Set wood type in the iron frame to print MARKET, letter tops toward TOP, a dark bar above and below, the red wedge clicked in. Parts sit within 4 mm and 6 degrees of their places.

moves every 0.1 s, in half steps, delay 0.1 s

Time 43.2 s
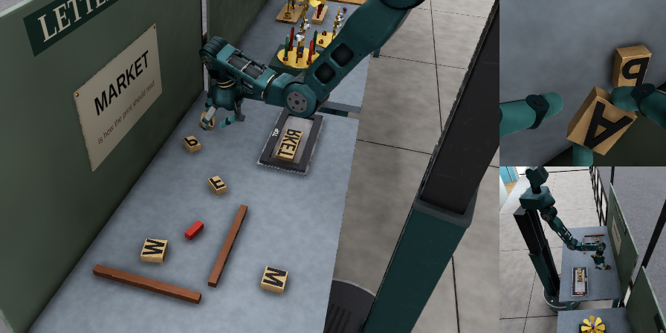C540 R488692521473595518404475486049t500472650i531518652m469518652e542640471

R640506492490446455500
R639510488481452463500
R632514510484440475500
R624516539491424486500
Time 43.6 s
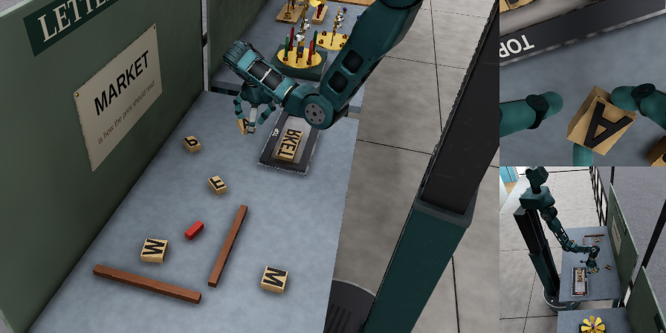C540 R517693520496600503413498450049t500472650i531518652m469518652e555645466

R617514563498414492500
R611508571501416498500
R591504563502432500500
R564502547502452500500
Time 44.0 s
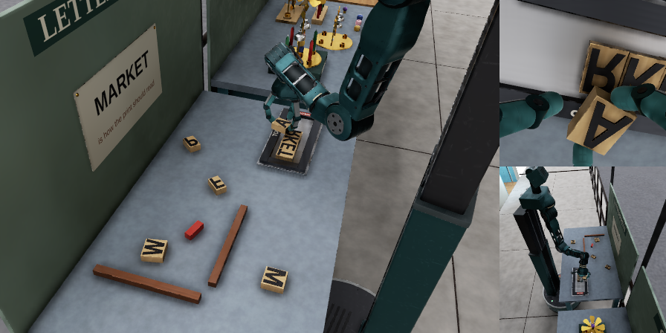C540 R541696533500600499455499411049t500472650i531518652m469518652e566647461

R533502525504474499500
R511502510
hold
R500500498500500500500
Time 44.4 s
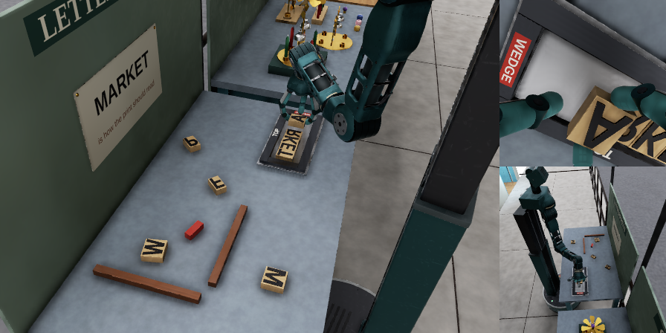C540 R547696537500600500470500405049t500472650i531518652m469518652e568647460

R500500498
hold
hold
hold
hold
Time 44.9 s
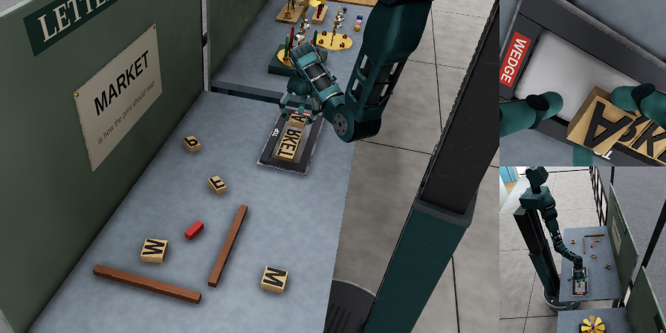C540 R547696537500600500470500405049t500472650i531518652m469518652e568647460

R500500500
R499508502500498500500
R499518502
R499528502498498500500
R498530500
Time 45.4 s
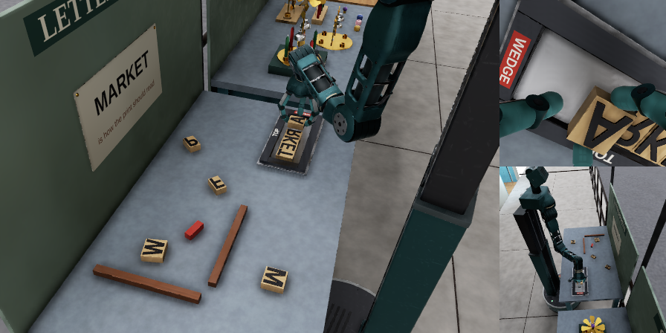C540 R547700538500600500471500404049t500472650i531518652m469518652e568647461

R498524500
R499516496
R499510496
R499506496
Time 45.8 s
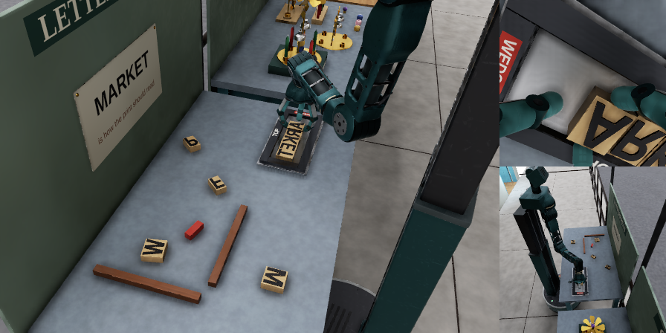C540 R546703537500600499471499404049t500472650i531518652m469518652e568647460

Rt500497500i494496498m506496498
Rt500492502i499500500m500500499
Rt500488502i504502500m496502500
Rm496502501
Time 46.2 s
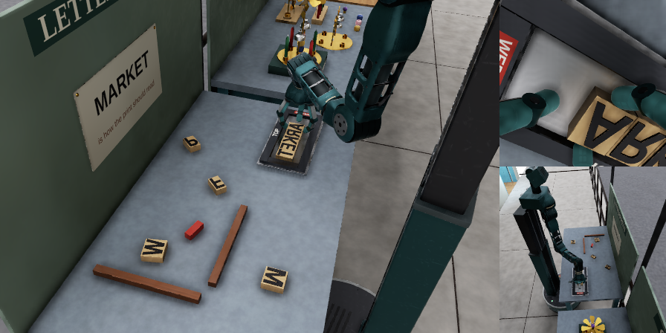C540 R546704537500600499471499404057t500465652i532519652m468519652e568647460

Ri504502501m496502501
Ri502501500m498501500
hold
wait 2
R499468494500502500500
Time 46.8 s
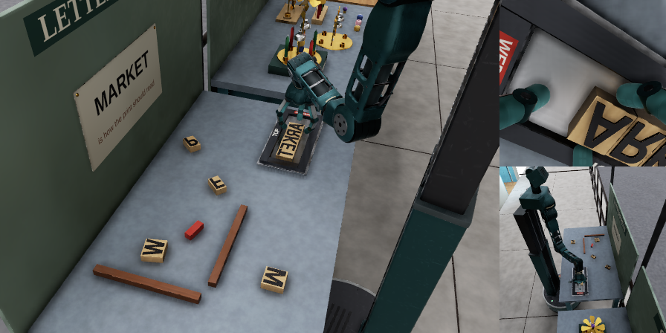C540 R546704537500600499471499404065t500460652i536521652m464521652e568647460

R498440484502510500500
R491444445502534500500
R481470402500562500500t500497500i501501500m498501500
R477488374500578500500
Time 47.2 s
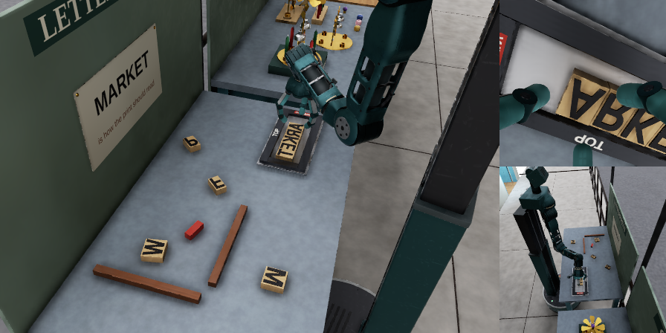C540 R544694526500600501450500413066t500459652i536521652m464521652e569648455

R470496371504584501500
R448498401513574511500
R421494436524562525500
R395488463527548543500
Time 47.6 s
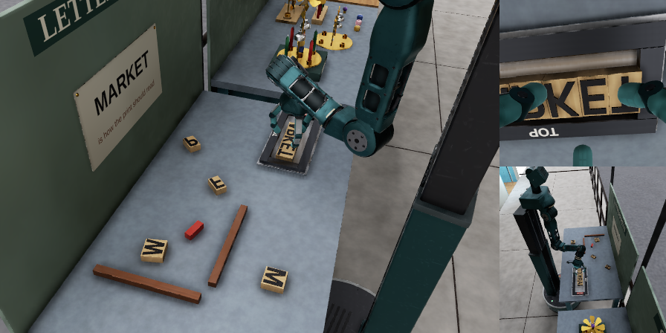C540 R534693506493599512414501450069t500457652i537521652m463521652e573648450

R378484471521542557500
R376484463507546566500
R383486449492550570500
R398492433476558565500
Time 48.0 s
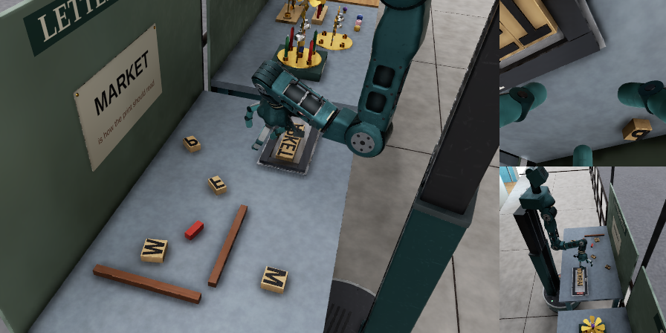C540 R509689499460587528409465479069t500457652i537521652m463521652e573648450

R415498419462562558500
R437502408449566547500
R458504399438566535500
R480504388432566518500
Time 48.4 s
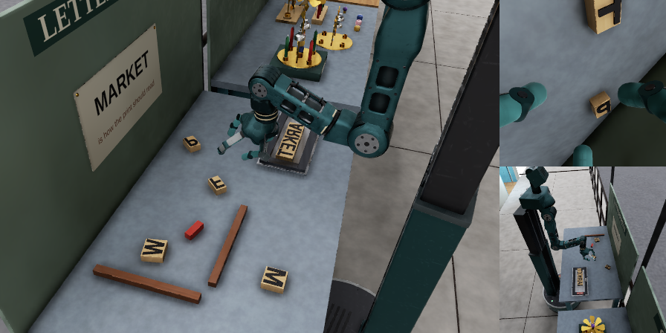C540 R495689480444579524428439534069t500457652i537521652m463521652e574648449

R498506379429564504500
R520508376432558489500
R541512375437550476500
R561516381449538465500
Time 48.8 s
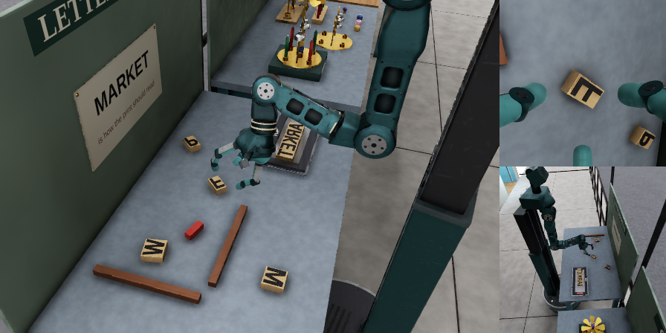C540 R499691455456590507451470582069t500457652i537521652m463521652e578648449

R575520390459530458500
R587520399471522453500
R595518404480516451500
R587516406490516455500
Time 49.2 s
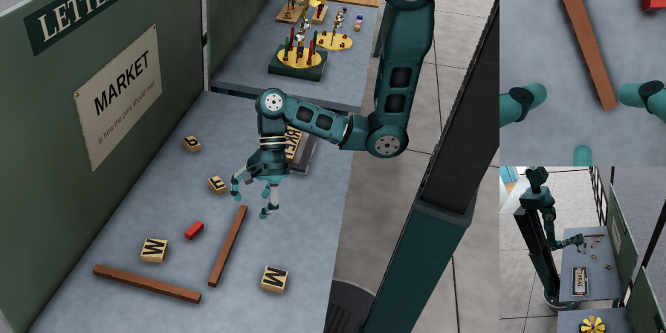C540 R517694434486599493462501593069t500457652i537521652m463521652e583647449

R567516402493524463500
R529516388495540479500
R497514373494556491500
R481510367493564497500
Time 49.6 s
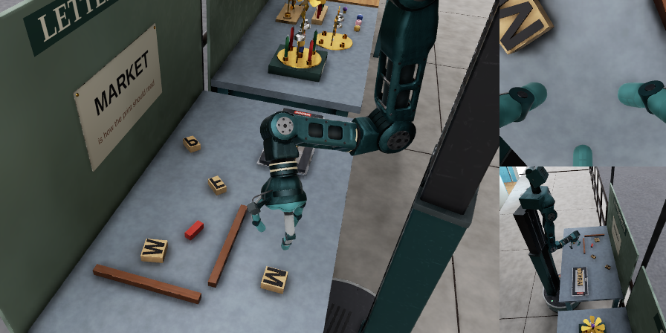C540 R525698412501600492489508599069t500457652i537521652m463522652e585647454

R479506374494564501500
R484504395494554501500
R489500425494540501500
R495500460494522501500
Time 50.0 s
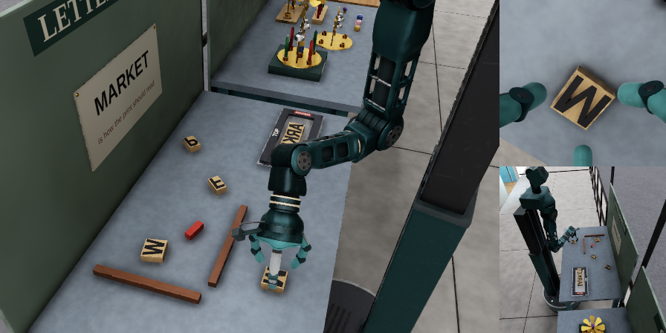C540 R521698390498599490526510596069t500457652i537521652m463522652e578648455

hold
hold
hold
R498516500
